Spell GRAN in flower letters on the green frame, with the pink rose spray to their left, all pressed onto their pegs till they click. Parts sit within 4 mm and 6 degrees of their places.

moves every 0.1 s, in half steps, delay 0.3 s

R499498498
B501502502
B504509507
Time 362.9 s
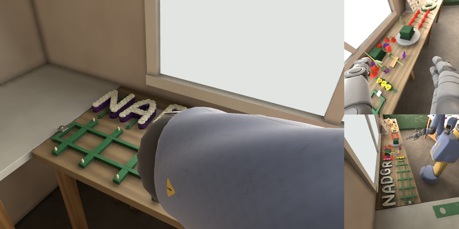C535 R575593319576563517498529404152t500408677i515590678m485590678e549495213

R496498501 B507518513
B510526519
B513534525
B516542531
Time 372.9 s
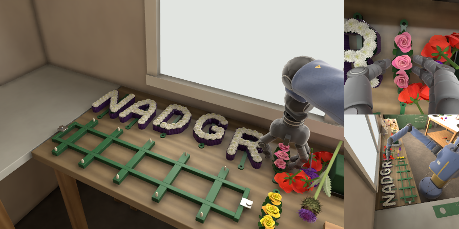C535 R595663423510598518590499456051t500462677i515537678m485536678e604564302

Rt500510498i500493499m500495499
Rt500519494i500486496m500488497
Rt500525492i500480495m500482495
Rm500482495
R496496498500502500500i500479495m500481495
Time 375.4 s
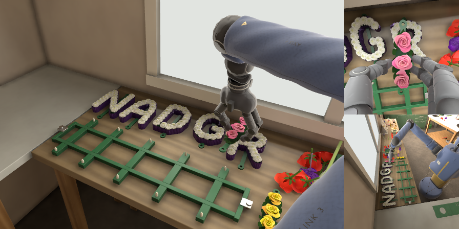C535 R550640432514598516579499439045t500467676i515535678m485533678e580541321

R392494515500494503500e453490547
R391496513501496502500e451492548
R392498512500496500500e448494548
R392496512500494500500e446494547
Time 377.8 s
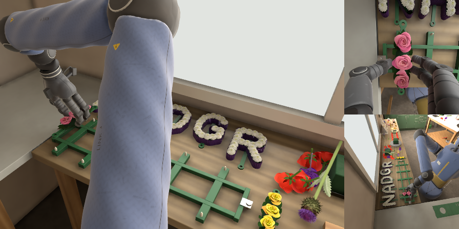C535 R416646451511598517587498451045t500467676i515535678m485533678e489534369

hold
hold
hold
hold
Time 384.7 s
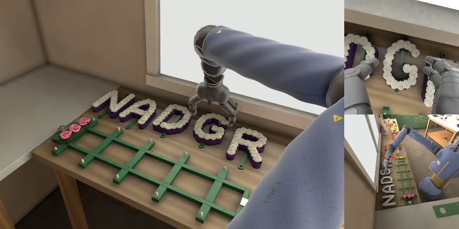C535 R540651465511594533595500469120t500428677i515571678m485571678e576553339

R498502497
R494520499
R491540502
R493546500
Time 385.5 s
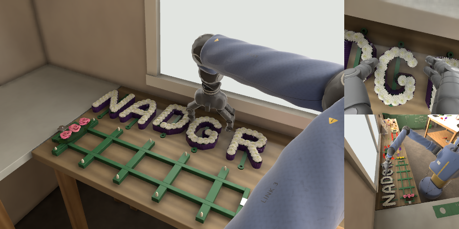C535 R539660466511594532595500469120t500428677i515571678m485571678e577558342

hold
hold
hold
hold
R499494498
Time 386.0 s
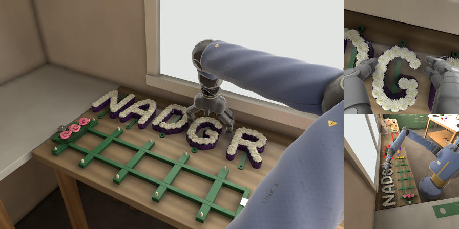C535 R539662466511594533595500469120t500428677i515571678m485571678e577559342

Rt500499500
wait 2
Rt500501500
R492496493500502500500
R485496483
R479496475500502500500
R480496473t500499500
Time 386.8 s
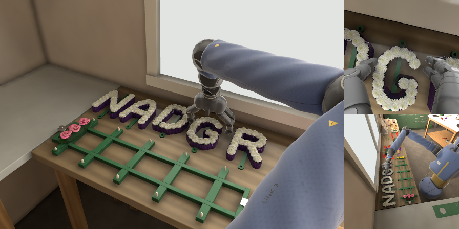C535 R539661466511594533595500469121t500427677i515571678m485571678e577559342

R485498479
R492498489
hold
hold
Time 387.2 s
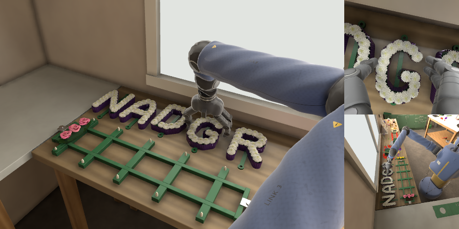C535 R536661461511594533594500467120t500428677i515571678m485571678e578558340

hold
R497498500t500505500i500495500m500495500
R497500500
Ri500495500m500495500
Rt500498500i500495500m500495500
Ri500495500m500495500
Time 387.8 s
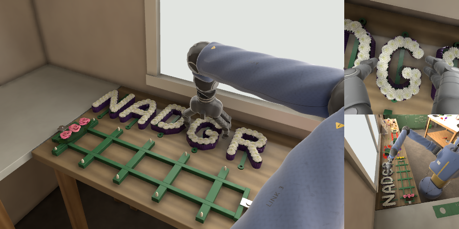C535 R535662460511594532594500467116t500430677i515569678m485569678e578558340

Ri500495500m500495500
Ri500495500m500495500
Ri500495500m500495500
Ri500495500m500495500
Ri500495500m500500501
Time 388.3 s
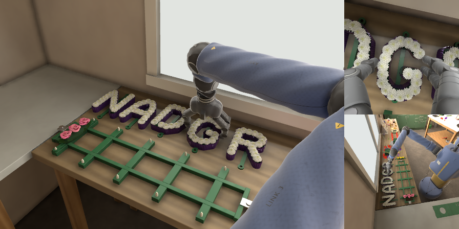C535 R536662460511594532594500467110t500429677i515561678m485562678e578558340

Rt500510500i500497500m500496500
Rt500520501i500490500m500489500
Rt500529500i500483499m500481499
Rt500529500i500480499m500479499
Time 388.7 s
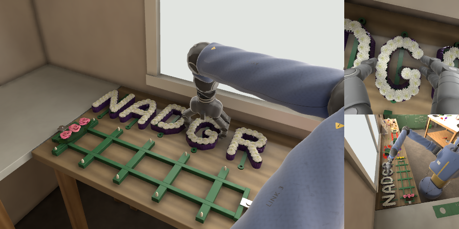C535 R536662460511594532594500467108t500428677i515558678m485559678e578558340

R499492498t500530499i500477499m500477499
R499472498e493488498
R493446498
R481424494m500477498
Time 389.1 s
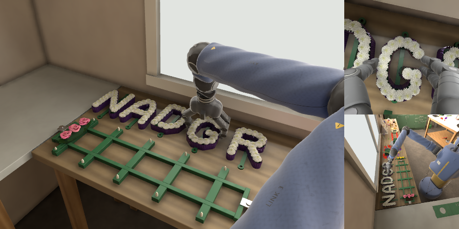C535 R536662460511594532594500467104t500432677i515558678m485559678e578558340

R466414490
R438428486500502500500
R411448481e460466517
R399472477e456472525
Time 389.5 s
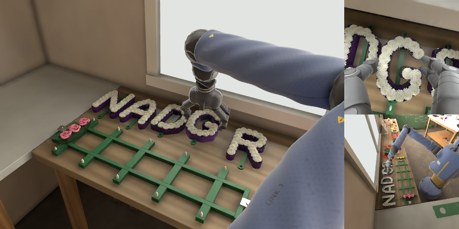C535 R532648459511594533595500467104t500432677i515558678m485559678e575551338

R396484477499502498500e456480528
R395496475e455488530
R393496477498502501500e455488530
R395496475e454488532
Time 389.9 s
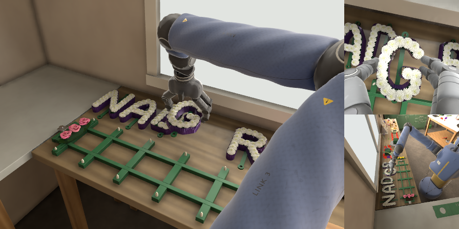C535 R512641455512594532594500466104t500432677i515558678m485559678e566544342

R395496475e448484531
R395496475500502500500e431462521
R394496474e427460519
R394496474e433478524
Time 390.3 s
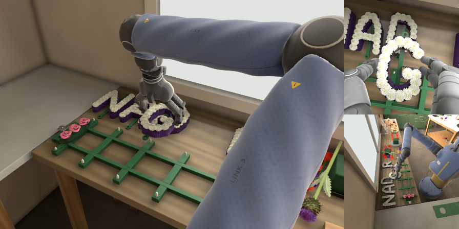C535 R492641450512594532594500465104t500432677i515558678m485559678e558541346

R395498475e439490528
R396502477500500503500e438494531
R396504477
R409516477
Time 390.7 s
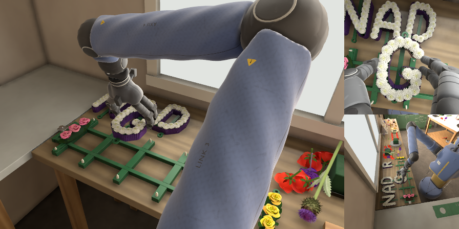C535 R466641444513594532593500464104t500432677i515558678m485559678e538532353

R425528483500500500500
R458534491
R486534495
R499520498
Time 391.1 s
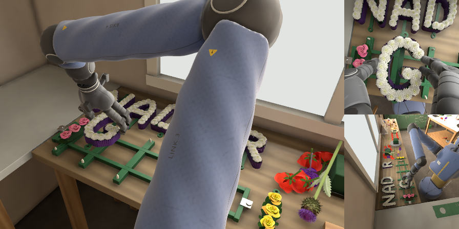C535 R448644440512594532593500464104t500432677i515558678m485559678e528532358

R499504498
hold
hold
hold
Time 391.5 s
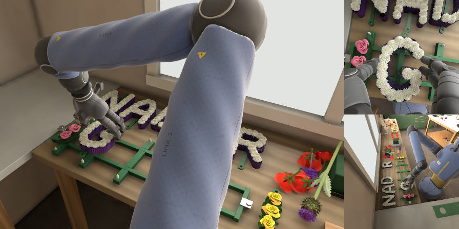C535 R445650440512594532593500463104t500432677i515558678m485559678e524535362

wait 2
R496502498t500533498i500476498m500474498
R492508499499500498500t500534498i500475498
R493514498
R496518498
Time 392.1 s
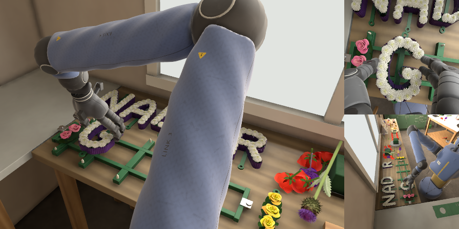C535 R445650440512594532593500463104t500432677i515558678m485559678e524535362

R499522498
R499522498e499512508
R498520497
R496516498
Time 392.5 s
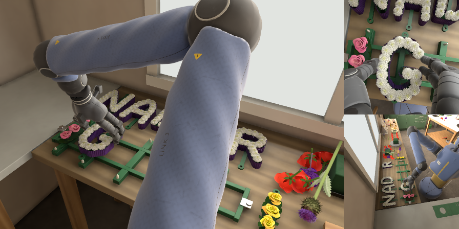C535 R444654440513594531593499463103t500432676i515558678m485559678e523537364

R497518500
R499524498
R499524498
hold
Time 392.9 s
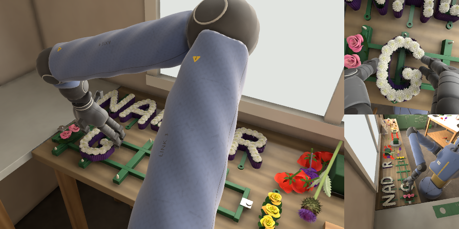C535 R444658439513594532593500463103t500432676i515558678m485559678e522539365

hold
R497506500
R499492498
R499490498
hold
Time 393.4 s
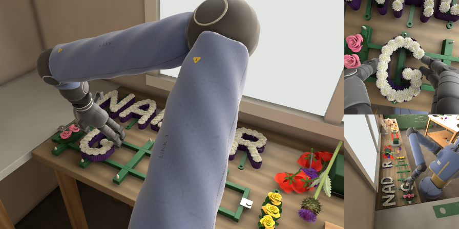C535 R444658439513594532593500463103t500432676i515558678m485559678e522539365

hold
R497494500t500517501i500487500m500487500
R497496500t500501500i500500501m500500501
R497498500t500498500i500501500m500501500
Rt500497500i500502500m500502500
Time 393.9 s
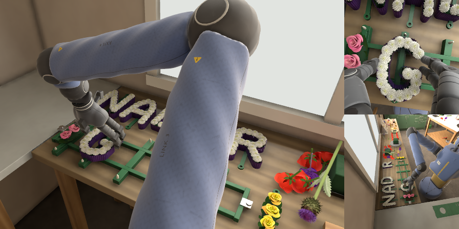C535 R444658439513594531593500463104t500432676i515558678m485559678e523539365

Rt500497500i500503500m500503500
Rt500495500i500509500m500507500
Rt500498500i500511500m500508500
Rt500500501i500507499
R498498497t500502500i500502499
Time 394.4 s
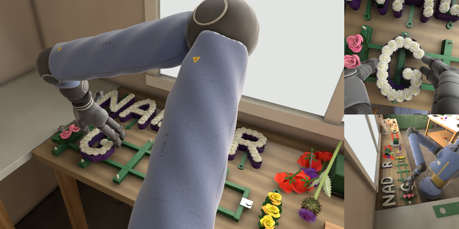C535 R444658440513594531593500463111t500428676i515562678m485563678e522539365

Rt500502500i500499500
R498498497
hold
hold
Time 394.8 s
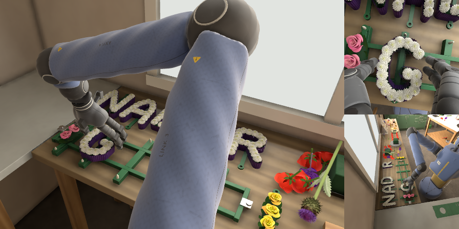C535 R444658439513594531593500463118t500429676i515570678m485570678e522539365

hold
R497470500t500501500i500499500
R502440499t500508501i500494501m500495501
R522424496500502500500t500503500i500497500m500498500e520466466
R549430496t500506501i500495501m500495501e538470460
R576450499500504500500t500516500i500488500m500488500e559484462
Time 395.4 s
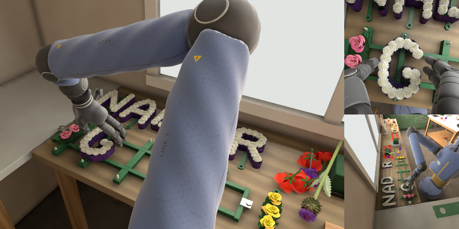C535 R444654440513594531593500463117t500429676i515569678m485570678e523538365

R596474499500506500500t500501500i500498500m500499500e571500465
R603490499500506500500t500494499i500504499m500503499e576508464
R602496497500506500500e574512466
R602496497499508498500e570512466
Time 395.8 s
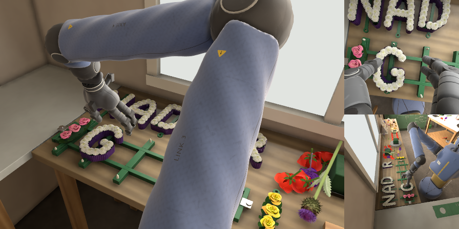C535 R460641439513594531592500461094t500442677i515559679m485560679e535531354

R602496497499508498500e567514466
R602498497499508498500e566516464
R604498496502508499500e564516463
R604496496502508499500e562518462
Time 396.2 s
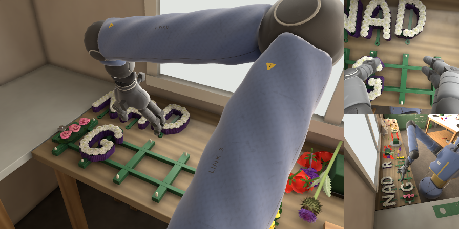C535 R480641439514594530590500457110t500433676i515566678m485566678e547533347

R602496497500510500500e557520463
R602498497499510498500e553520464
R602498497500508497500e551520465
R603496499500508497500e551522465
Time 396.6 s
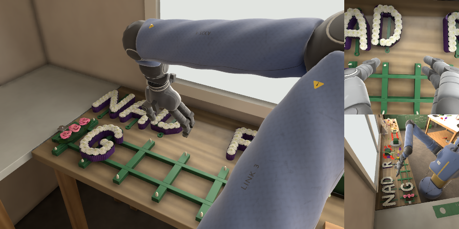C535 R504641439516594530587501451111t500432676i515566678m485566678e562536338

R604496496500508500500e550522463
R604496496500506500500e547524463
R602496497500506497500e543524464
R602500497500506497500e539524469
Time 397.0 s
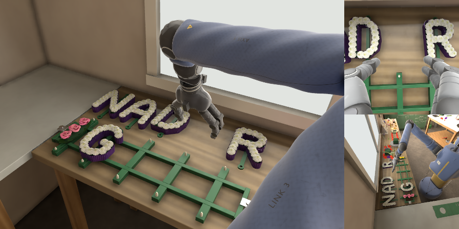C535 R530641438518594528584500445111t500432676i515566678m485566678e576541327

R600504498e539524469
R596514496502504499500e539530472
R585526497e536536478
R555536497e526532491
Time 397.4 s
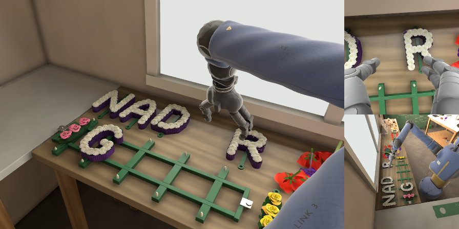C535 R551641438519594527582500443111t500432676i515566678m485566678e583544321

R526540498
R506526498
R499510498
hold
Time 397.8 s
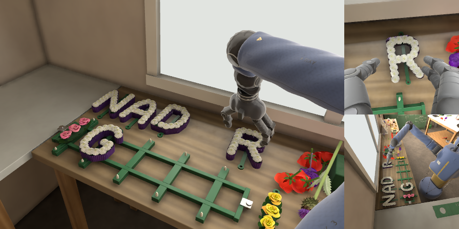C535 R567650438519594527581501441111t500432676i515566678m485566678e591551316

hold
R499496498
hold
hold
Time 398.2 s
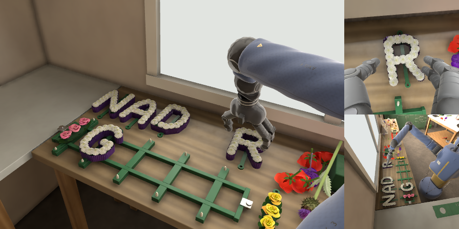C535 R567651438520594528581500441111t500432676i515566678m485566678e591552316

hold
hold
R497494500
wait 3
R504518505
R507538510
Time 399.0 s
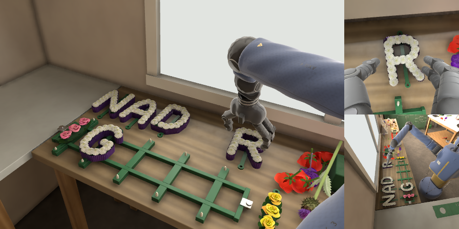C535 R567651438520594528581500441111t500432676i515566678m485566678e591552316

R505546506
R500538500
R496520498
R496504498
hold
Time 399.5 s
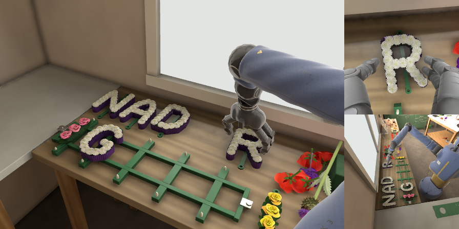C535 R569659440520594527581500441111t500432676i515566678m485566678e593557318

hold
R499498498t500507500i500495500m500496500
R499500498t500508500i500494500
Ri500499500m500495500
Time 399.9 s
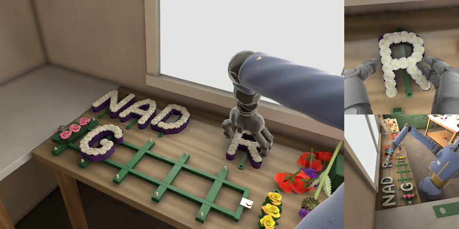C535 R568661440520594528581500441111t500432676i515566678m485566678e593557318

Rt500499500m500495500
Rt500496500m500495500
Rt500501500i500494500m500497500
Rt500513500i500487500m500491500
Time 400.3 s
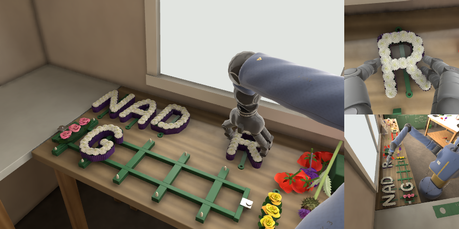C535 R569662440520594528581500441102t500439676i515564678m485562678e593557319

Rt500524499i500479500m500483500
Rt500525499i500479500m500482500
Rt500526498i500477499m500481499
Rt500527498
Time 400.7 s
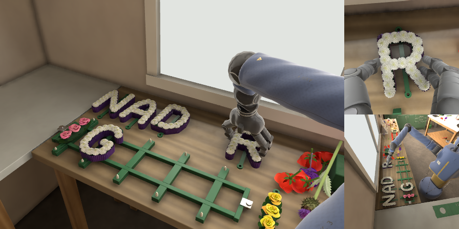C535 R568662440519594528581500441097t500439676i515561678m485557678e593557318

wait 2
R497474500e491488502
R494448499
R482424496
R467416492
R443428487
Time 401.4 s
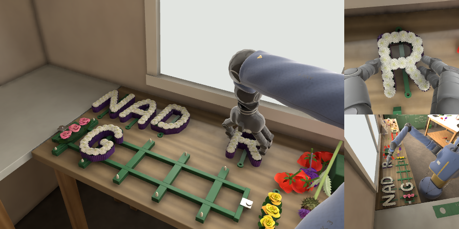C535 R568657440519594528581501441096t500439677i515560678m485556678e592555317

R419448485e469464515
R405470483499502498500e467468522
R399484480e467478526
R396492480500502500500e469484528
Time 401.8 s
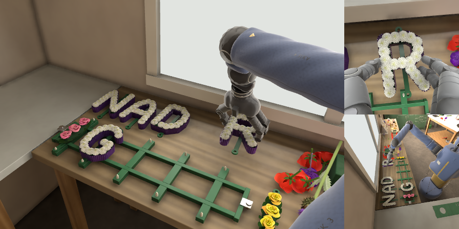C535 R559643438519594528581501441096t500439677i515560678m485556678e589549316

R399496480e466484532
R399496480498502501500e463482534
R399496480498502501500e460482534
R396496480501502502500e446466527
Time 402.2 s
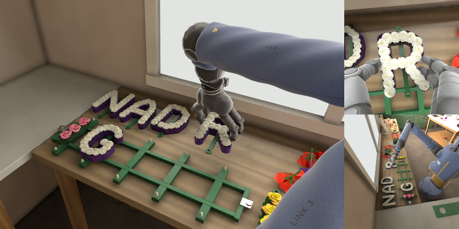C535 R535641433521594528580500440096t500439677i515560678m485556678e579541323

R399496480e435452523
R397494479500502500500e439462528
R399496480e443478534
R400498482e446486535
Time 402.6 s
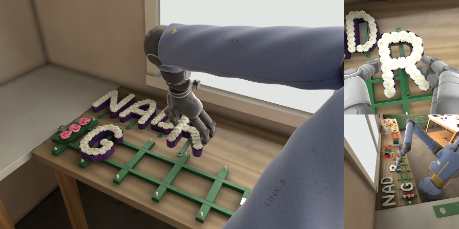C535 R513641429521594527579500439096t500439677i515560678m485556678e566532329

R400498479e446486535
R400500479e443488537
R400504479e441492538
R413518482e450502539
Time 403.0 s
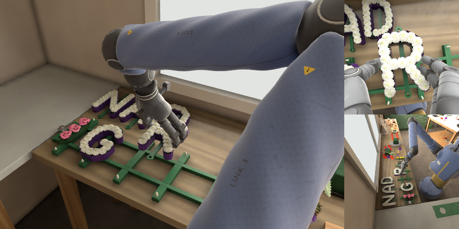C535 R491641425522594527578500438096t500439677i515560678m485556678e552527337

R431528486e461510538
R462534493501502502500e480516530
R488532497
R499518498
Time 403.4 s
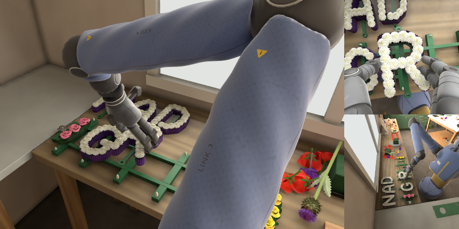C535 R472645421522594527578500438096t500439677i515560678m485556678e540526345

hold
R498496497
hold
hold
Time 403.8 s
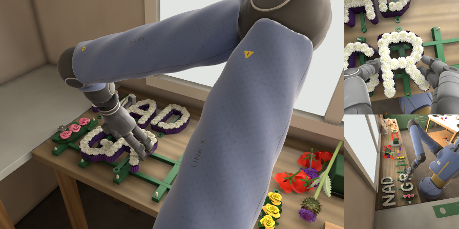C535 R471650421521594527578501437096t500439677i515560678m485556678e539528348

hold
hold
R499498498
hold
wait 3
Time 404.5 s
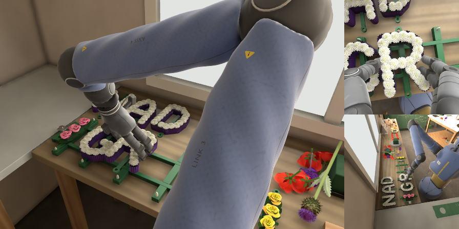C535 R471650421521594527578501437096t500439677i515560678m485556678e540528348

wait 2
R498500497500498497500t500530497i500475499m500479498
R498506497
R496512498
R497516500t500531496
R499520498
R498522497
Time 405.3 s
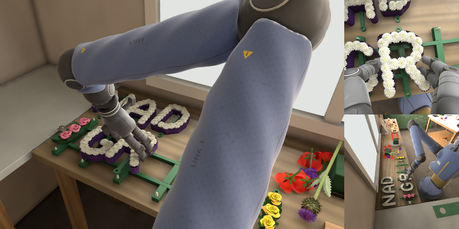C535 R471652421522594527578500438096t500439677i515560678m485556678e539529349

R498522497
R496520498
R498518497
R498522497
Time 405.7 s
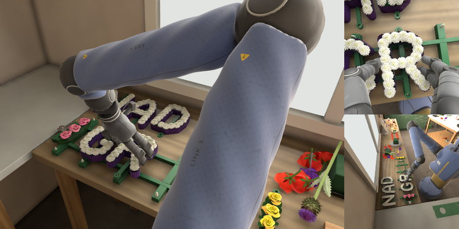C535 R471657421522594527578500438096t500440676i515560678m485556678e539531351

R499522498
hold
hold
R498504497e502502499
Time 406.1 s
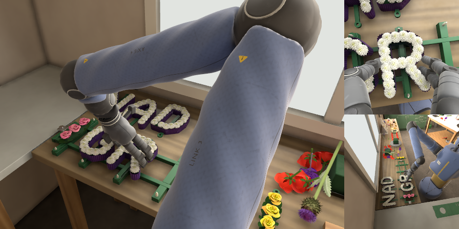C535 R471658421522593528578500438096t500440676i515560678m485557678e539532352

R498492497e502494493
R498490497
hold
hold
R498494497t500515500i500487500m500489500
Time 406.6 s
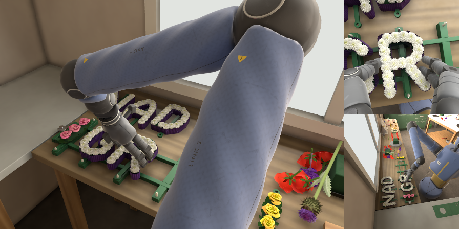C535 R471658421522594528578500438096t500440676i515560678m485557678e539531351

R498496497t500501500i500500501m500500501
Rt500499500i500502500m500502500
Rt500498500i500503500m500503500
Rt500497500i500503500m500504500
Rt500494500i500506500m500506500
Rt500495500i500504500
Rt500498501i500500499
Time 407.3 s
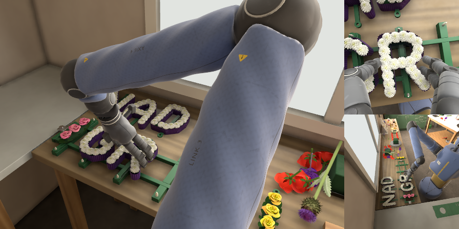C535 R471658421522594528578500438102t500437676i515563678m485560678e539531351

R497488500i500498500
R497464500t500501500
R499442506
R499430523500496500500
